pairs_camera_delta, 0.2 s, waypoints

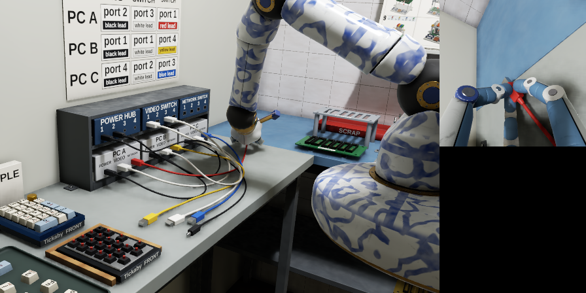R 89 -30 1337, 14 19 97, -13 98 -18, 6, tips 0 -9 142, 11 3 145, -13 3 145. Base. Camera 383, 6 -95 -29

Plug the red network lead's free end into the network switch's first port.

position x=+1 y=-3 z=-2 grip=-6 thumb thumb_x=+0 thumb_y=+8 thumb_z=-4 index index_x=-24 index_y=-10 index_z=-16 middle middle_x=+23 middle_y=-9 middle_z=-15
